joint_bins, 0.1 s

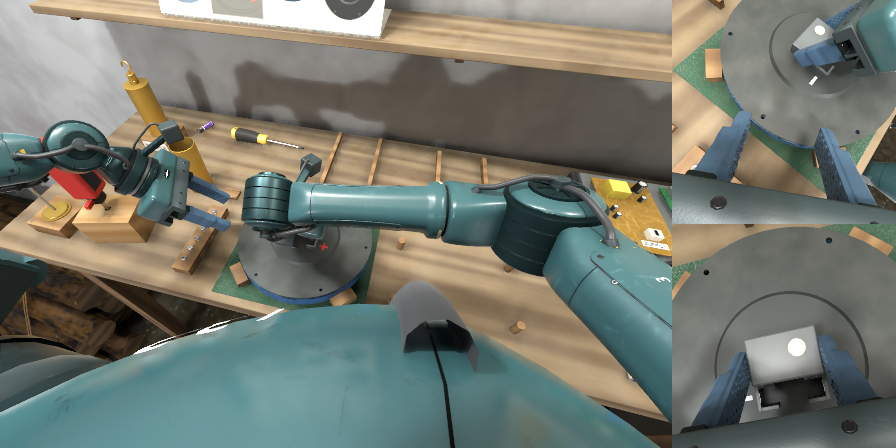R joints 71 -12 -97 82 -137 89 98, 417 156 57, 49 1 -87, 0 -100 -1, 57. L joints 63 91 -84 119 -68 41 -51, 380 295 110, 29 -57 -77, -89 -46 1, 55. Torso joints 398. Base. Head 14 53. Camera 101 18 517, 58 15 -80, 24 -97 0

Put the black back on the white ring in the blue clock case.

127 128 127 127 127 128 129 110 128 128 128 128 128 128 128 129 128 128 128 128 128 128
